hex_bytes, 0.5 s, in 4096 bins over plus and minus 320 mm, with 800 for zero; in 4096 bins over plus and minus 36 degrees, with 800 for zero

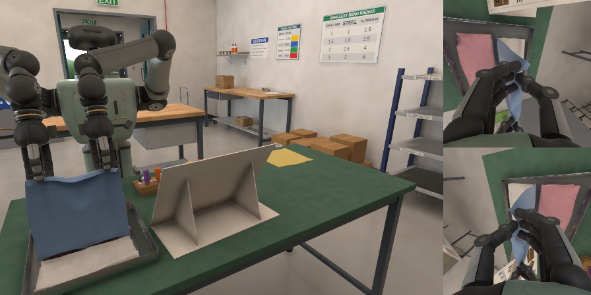R -475 285 655, 20 93 -32, -47 38 80, 0, tips 0 -7 143, 23 5 145, 0 11 146, -23 6 145. L -333 287 737, 19 93 -32, 46 -38 -80, 0, tips 0 6 143, 23 -3 145, 0 -11 147, -23 -4 144. Base. Camera 537, 0 30 95, 100 0 0

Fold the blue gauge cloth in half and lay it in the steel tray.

8017E689C8117FF7FFFF880080080080080080080080080080080080080181B89A7DA804801FF1800800800800800800800800800800800800800800800
